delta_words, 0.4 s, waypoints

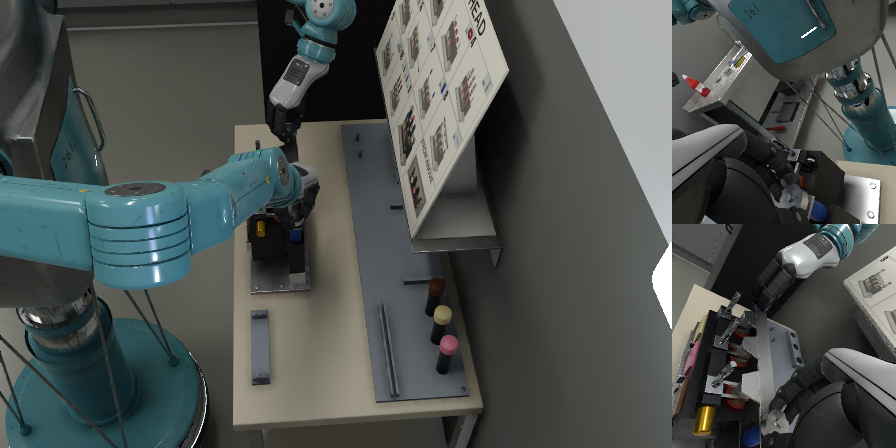R -51 898 764, -1 100 0, 50 1 87, 17, tips 13 30 124, 23 63 125, 6 62 125. L -66 899 967, 1 100 -1, 56 0 83, 17, tips 15 -30 124, 25 -63 125, 5 -61 124. Base. Camera 1075, 1 77 64, 100 -2 0

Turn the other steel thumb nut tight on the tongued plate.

R up 1 away 1 cw 36 close 14t506534485i498482494m499485493 L left 2 up 2 tipaway 1 cw 36 close 15t504467485i496519493m500514493 B500500500
